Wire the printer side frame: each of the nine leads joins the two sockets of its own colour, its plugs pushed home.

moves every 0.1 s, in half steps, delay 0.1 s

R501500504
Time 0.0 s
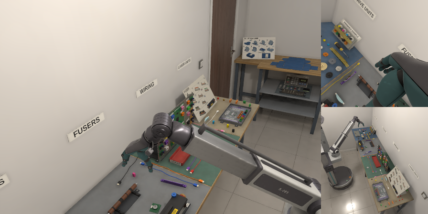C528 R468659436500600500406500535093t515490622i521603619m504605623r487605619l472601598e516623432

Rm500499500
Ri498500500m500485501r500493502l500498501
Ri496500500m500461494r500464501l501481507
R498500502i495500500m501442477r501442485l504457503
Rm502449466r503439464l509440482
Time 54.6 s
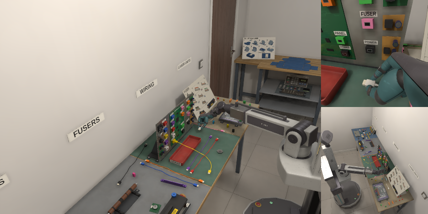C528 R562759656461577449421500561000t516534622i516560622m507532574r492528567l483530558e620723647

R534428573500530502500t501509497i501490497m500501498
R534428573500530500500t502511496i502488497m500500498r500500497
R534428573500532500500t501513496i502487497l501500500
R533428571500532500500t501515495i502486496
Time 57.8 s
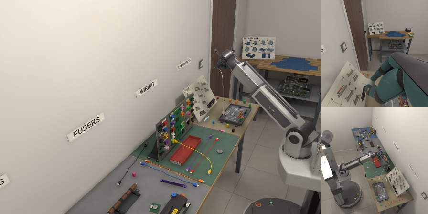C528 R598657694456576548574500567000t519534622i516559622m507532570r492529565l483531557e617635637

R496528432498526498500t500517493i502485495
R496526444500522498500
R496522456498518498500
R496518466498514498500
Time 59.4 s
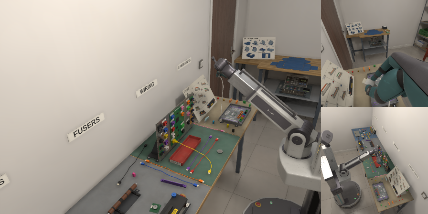C528 R598665676470576557589500546000t518534622i516560622m507532572r492530564l483531558e606642619

hold
hold
hold
hold
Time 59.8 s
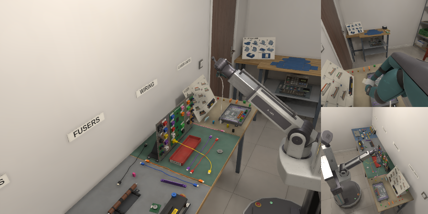C528 R598665676470576557589500546000t518534622i516560622m507532572r492530564l483531558e606642619

hold
hold
hold
hold
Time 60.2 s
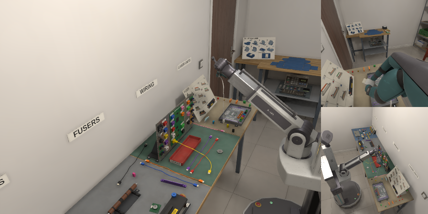C528 R598665676470576557589500546000t518534622i516560622m507532572r492530564l483531558e606642619

hold
hold
hold
hold
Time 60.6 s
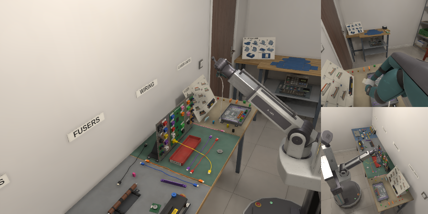C528 R598665676470576557589500546000t518534622i516560622m507532572r492530564l483531558e606642619

hold
hold
hold
hold
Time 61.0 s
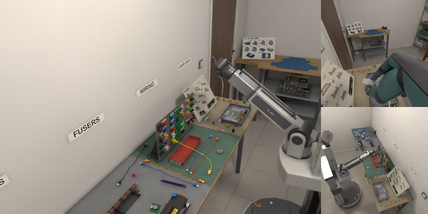C528 R598665676470576557589500546000t518534622i516560622m507532572r492530564l483531558e606642619

hold
B500503500
B499511500
B498520500
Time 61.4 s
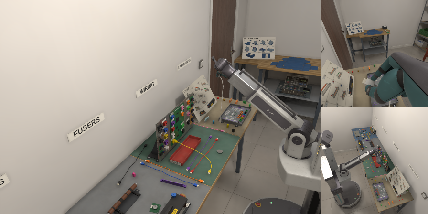C528 R598665676470576557589500546000t518534622i516560622m507532572r492530564l483531558e606642619

B497529501
B497537501
B496544501
B496549501
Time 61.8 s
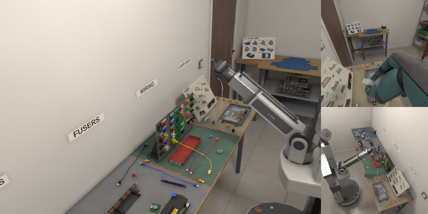C528 R593665659470576557588500547000t518534622i516560622m507532572r492530565l483531558e601642602

B495555501
B495559501
B494562501
B494563501
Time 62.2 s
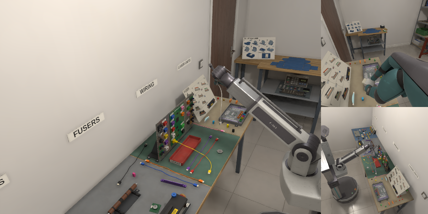C528 R585665634470576557588500547000t518534622i516560622m507532572r492530565l483531558e594642578

B494563501
B495561501
B495558501
B495554501
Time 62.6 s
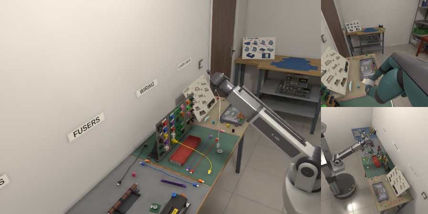C528 R578665608470576557588500547000t518534622i516560622m507532572r492530565l483531558e587642552

B495549500
B496543500
B497535501
B498527501
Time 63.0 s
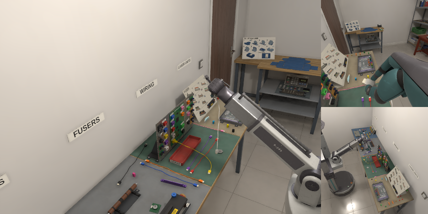C528 R572665589470576557588500547000t518534622i516560622m507532572r492530565l483531558e581642533

B498519500
B499510500
hold
hold
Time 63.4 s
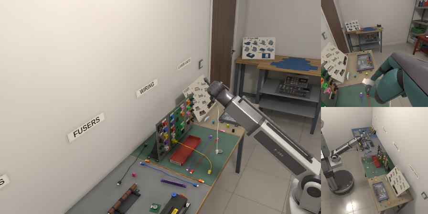C528 R571665584470576557588500547000t518534622i516560622m507532572r492530565l483531558e580643528

hold
hold
hold
hold
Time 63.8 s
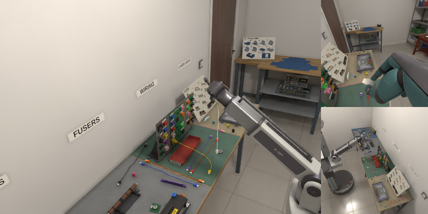C528 R571665585469576557588500547000t518534622i516560622m507532572r492530565l483531558e580642528

R502512510
R504524513500502500500
R502530512
R499530506
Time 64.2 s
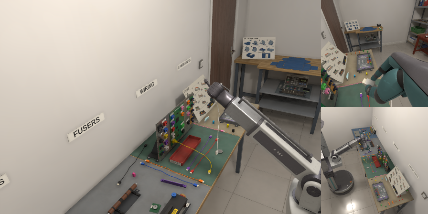C528 R572669587470576557588500547000t518534622i516560622m507532572r492530565l483531558e580646530

R498524502
R500514500
R500506500
hold
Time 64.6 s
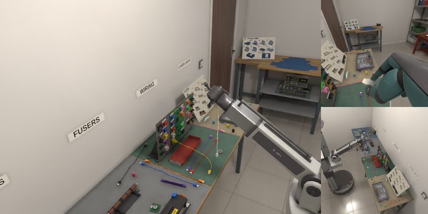C528 R572672587470576557588500547000t518534622i516560622m507532572r492530565l483531558e581649530

hold
hold
hold
hold
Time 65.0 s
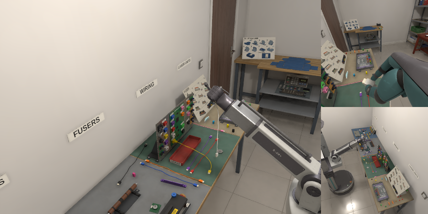C528 R572673587470576557588500547000t518534622i516560622m507532572r492530564l483531558e581649530

R495508505t501509497i501491498m500500501
R494516509m500500499r499500499
R492520514i501490498l501500500
R492520514
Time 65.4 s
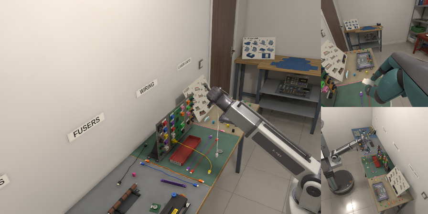C528 R571675588470576557588500547000t519533622i516560622m507532572r492530565l483531558e580651530

R491520516t500510497m500500499r500499498
R488518523i501492498
R481516532m500500499
R477514541
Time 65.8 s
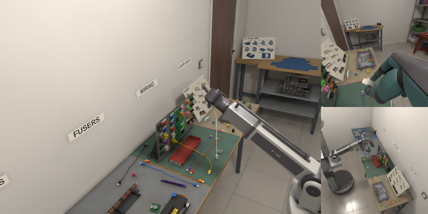C528 R569679592470576557588500547000t519533623i516559622m507532571r492529564l483530557e579654534

R474512545
R472514550
R470522558
R465532563t500512496i501491498l501501500
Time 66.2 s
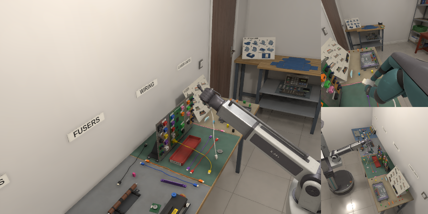C528 R563683604470577557589500547000t519533623i516559622m507533570r492529564l483530557e572657545

R456546561500496500500
R452556549500492500500t500514495i501489497
R449572521500486500500t500516494i502487496
R446584495500478500500t501518493i503485495
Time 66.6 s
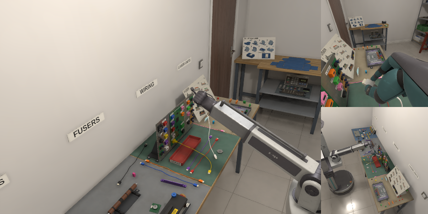C528 R554693614468577556587500550000t519533623i516559622m507533570r492529564l483531556e566663554

R445588477500474500500t501519492i503482494
R444590473500474500500t501521491i503480493
R446590473500474500500
R446588473498474500500t501520492
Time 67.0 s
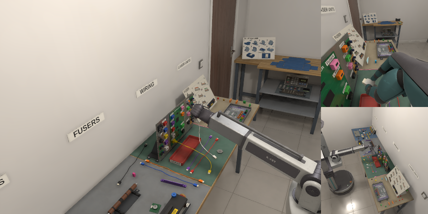C528 R542712610459577549576499565000t519535622i516560622m507533570r492529563l483531556e562680550

R446588473498474500500
R446590473500474500500
R446588473500474502500
R447580479498476502500
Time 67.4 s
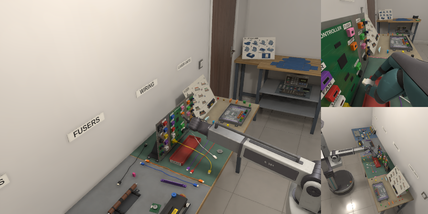C528 R530732604450577540562499578000t519535622i516560622m507532570r492529563l483531556e560696546

R448560493498484500500
R450538507500490500500
R462520513
R476508512
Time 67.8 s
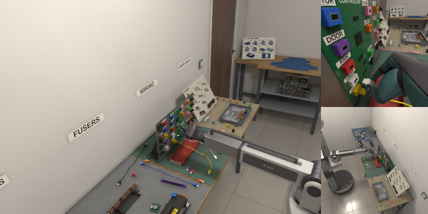C528 R518744603446576535553500585000t519535622i516560622m507532570r492529563l483531556e553708546

R489500508t500517493i503482494
Rt500510496i502489497
R500500502t499508497i501491497
hold
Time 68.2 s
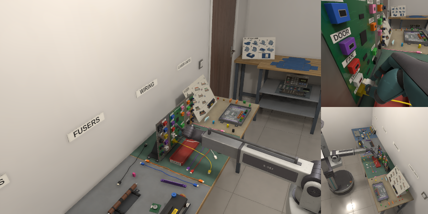C528 R517744604446576535553500585000t519534622i516560622m507533570r492529563l483531556e552708547

Ri501491498
hold
hold
R500498500
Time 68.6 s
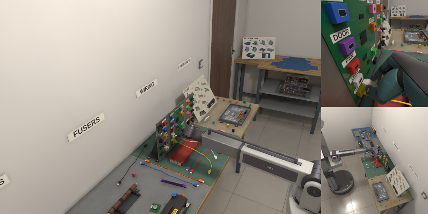C528 R517744604445576535553500585000t518533622i516559622m507532570r492529563l483531556e552709547

hold
R500500500
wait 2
R495502507504492497500t501510497
R492504512505488495500
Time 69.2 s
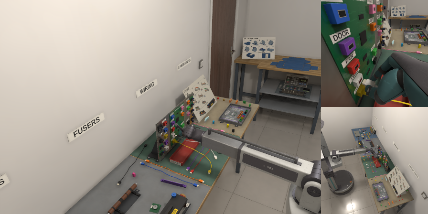C528 R517743604445576534553500585000t518533622i516559622m507532570r492529563l483531556e552709548

R494502509504490497500
R495500505
R494500503
hold
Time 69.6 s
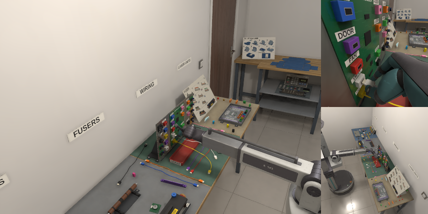C528 R516744606445577533548497588000t518533622i516559622m507532570r492529563l483531556e553709549

R496500501501500496500
R496498503501500494500
R496500503500496498500
R499502504497492507500t501512496
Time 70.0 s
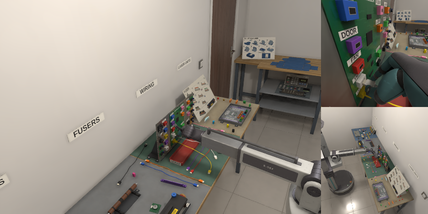C528 R515744606447578533548495588000t518533622i516559622m507532570r492529563l483531556e551709549

R500504502497498515500t502514496i502489497
R498506500499506516500t502516494i502487496
R496504499499512508500t502513496i502489497
R496500499500510498500t502515495i502486496
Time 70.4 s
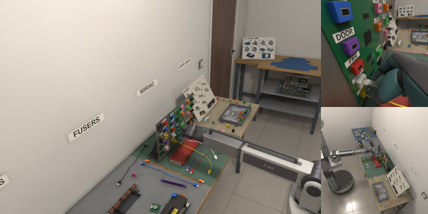C528 R515744606440573532548501588000t518534622i516560622m507532570r492529563l483531556e554710549

R494498501502502489500t502516494i503484495
R494498503503494485500t502518493i503482494
R497500505503494493500t503521491i504480493
R498502502501498504500i503480493
